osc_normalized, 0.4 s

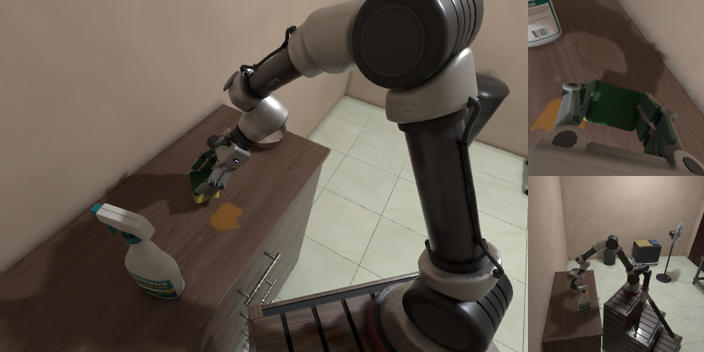R 690 310 75, -5 68 -73, 100 9 1, 72. Camera 161 283 659, 65 -17 -74, -21 -98 3

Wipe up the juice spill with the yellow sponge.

[-0.294, 0.023, -0.188, -0.006, 0.012, -0.014, -0.25]
